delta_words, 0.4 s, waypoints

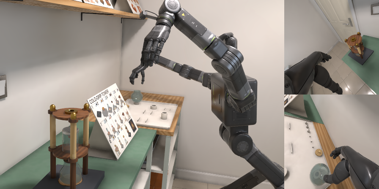R -8 421 2153, -2 100 -1, -87 -2 -49, 66, tips 15 6 125, 23 87 126, 6 87 126, -9 40 66, -21 39 60. L 41 130 1082, 0 100 0, 44 0 90, 96, tips 15 12 123, 21 -106 124, 4 -106 125, -13 -107 122, -28 -104 102. Base. Camera 597, 1 23 97, 100 -6 0

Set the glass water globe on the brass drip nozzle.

R right 1 down 40 away 18 tipaway 0 open 1t500500500i500500500m500500500r500499499l500500499 L right 0 B500499500
